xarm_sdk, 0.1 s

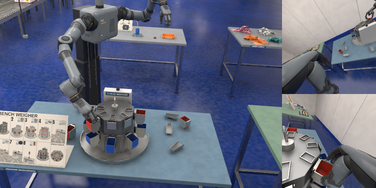R 545 -667 976, 9 29 -95, 97 -25 1, 52, tips 17 12 124, 27 80 125, 6 80 125, -14 43 56. L 469 281 1312, 1 1 -100, -86 51 0, 69, tips 17 -4 124, 27 -89 125, 6 -89 125, -13 -40 67. Base. Camera 1412 -1554 1865, -45 74 -51, 84 54 5
right.set_servo_cartesian([545.5, -667.1, 975.9, 179.2, -17.5, 75.7])
right.set_gripper_position(457)
right.move_thumb(16.6, 11.6, 123.7)
right.move_index(26.5, 79.8, 124.9)
right.move_middle(5.6, 79.6, 125.3)
right.move_ring(-13.6, 43.2, 56.2)
left.set_servo_cartesian([469.3, 280.8, 1312.5, 180.0, 0.7, -120.5])
left.set_gripper_position(612)
left.move_thumb(17.0, -3.6, 123.7)
left.move_index(27.4, -89.2, 124.9)
left.move_middle(5.6, -89.2, 124.6)
left.move_ring(-13.1, -40.5, 66.7)
base.move(0.0, 0.0, 0.0)

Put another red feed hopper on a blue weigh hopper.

right.set_servo_cartesian([519.8, -669.2, 1006.5, 179.5, -15.7, 77.6])
right.set_gripper_position(587)
right.move_thumb(16.6, 2.6, 123.7)
right.move_index(27.5, 89.8, 124.9)
right.move_middle(5.6, 89.6, 125.3)
right.move_ring(-13.6, 42.2, 61.1)
left.set_servo_cartesian([469.1, 281.0, 1312.6, 180.0, 0.7, -120.5])
left.set_gripper_position(615)
left.move_thumb(17.1, -3.7, 123.6)
left.move_index(27.6, -88.9, 124.8)
left.move_middle(5.6, -88.9, 124.6)
left.move_ring(-13.2, -40.4, 66.8)
